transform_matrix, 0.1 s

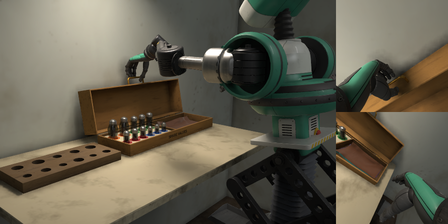R 448 -329 974, 1 0 -100, 99 10 1, 96, tips 15 -12 123, 21 103 125, 4 106 125, -13 107 121, -28 102 104. L 755 23 1036, 27 3 -96, -96 -9 -27, 30, tips 15 -24 125, 21 -69 125, 4 -69 125, -12 -70 122, -28 -72 109. Base. Camera -437 1055 1209, 67 -71 -21, -72 -69 2
right matrix: -0.101 0.995 0.008 0.448 0.995 0.101 0.005 -0.329 0.004 0.008 -1.000 0.974; gripper: 0.096; thumb: 0.015 -0.012 0.123; index: 0.021 0.103 0.125; middle: 0.004 0.106 0.125; ring: -0.013 0.107 0.121; little: -0.028 0.102 0.104
left matrix: 0.096 -0.959 0.267 0.755 -0.995 -0.091 0.029 0.023 -0.003 -0.269 -0.963 1.036; gripper: 0.030; thumb: 0.015 -0.024 0.125; index: 0.021 -0.069 0.125; middle: 0.004 -0.069 0.125; ring: -0.012 -0.070 0.122; little: -0.028 -0.072 0.109
base: 0.000 0.000 0.000

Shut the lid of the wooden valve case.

right matrix: -0.101 0.995 0.006 0.439 0.995 0.101 -0.004 -0.352 -0.005 0.006 -1.000 0.978; index: 0.021 0.106 0.124; middle: 0.004 0.107 0.125; ring: -0.012 0.107 0.121; little: -0.028 0.104 0.102
left matrix: 0.096 -0.959 0.268 0.757 -0.995 -0.092 0.028 0.023 -0.003 -0.269 -0.963 1.032; thumb: 0.015 -0.025 0.124; middle: 0.004 -0.070 0.125; little: -0.027 -0.072 0.109
